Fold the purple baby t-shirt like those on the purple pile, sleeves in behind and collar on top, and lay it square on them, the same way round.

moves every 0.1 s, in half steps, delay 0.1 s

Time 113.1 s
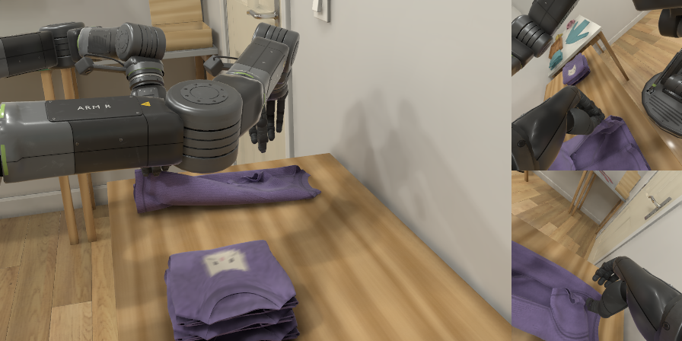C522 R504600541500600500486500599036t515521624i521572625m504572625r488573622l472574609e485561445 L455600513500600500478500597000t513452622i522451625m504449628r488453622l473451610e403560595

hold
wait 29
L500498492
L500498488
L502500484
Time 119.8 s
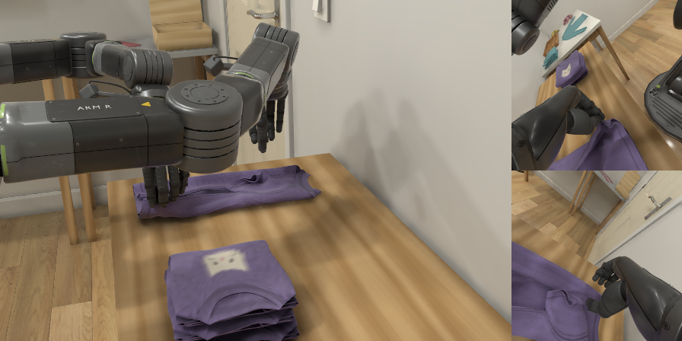C522 R504600541500600500486500599036t515521624i521572625m504572625r488573622l472574609e485561445 L459609500500600501477499597000t513452622i522451625m504449628r488453622l473451610e414564587

L492496512484500496500
L492492514480500495500
L489494518480500495500e455518525
L489496520480500495500e453518523
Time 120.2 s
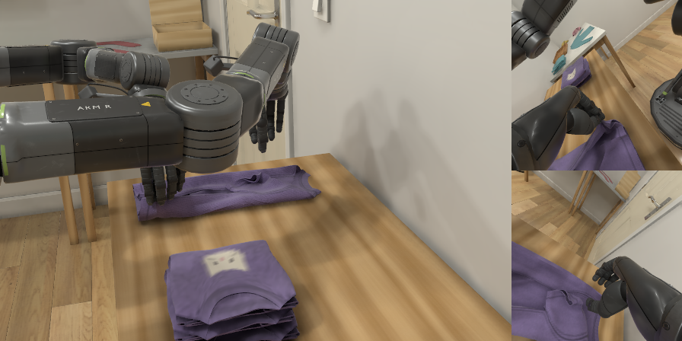C522 R504600541500600500486500599036t515521624i521572625m504572625r488573622l472574609e485561445 L457609502503599489477511597000t513452622i522451625m504449628r488453622l473451610e407568591

L489496520478500495500m501517490e451522521
L489498520478500495500
L491500520478500495500
L491500520478500495500
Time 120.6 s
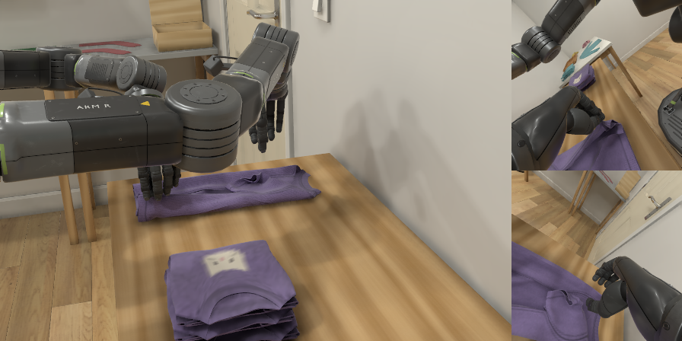C522 R504600541500600500486500599036t515521624i521572625m504572625r488573622l472574609e485561445 L456608506506597475478526594000t513452622i522451625m504449628r488453622l473451610e397572596

L491500520478500495500
L491502518480500495500
L494504516482500495500
L494508516482500495500
